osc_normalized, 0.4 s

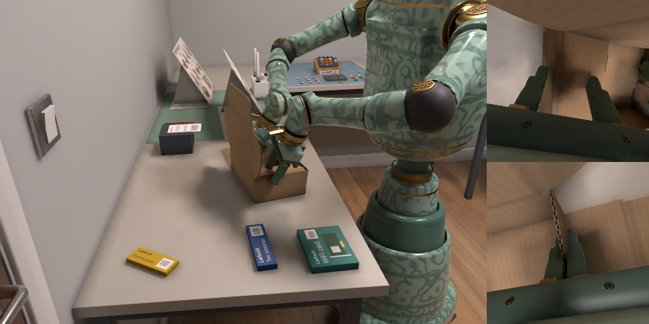R 536 -107 823, 56 3 -83, 5 -100 0, 2. L 504 103 878, 29 -31 -90, -5 -95 31, 50. Base. Camera 781 1019 1370, -19 -88 -43, -97 23 -4

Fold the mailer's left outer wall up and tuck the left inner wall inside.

[0.000, 0.000, 0.000, 0.000, 0.000, 0.000, 1.00, -0.012, -0.008, -0.119, 0.351, -0.146, 0.122, 0.09, 0.000, 0.000, 0.000]
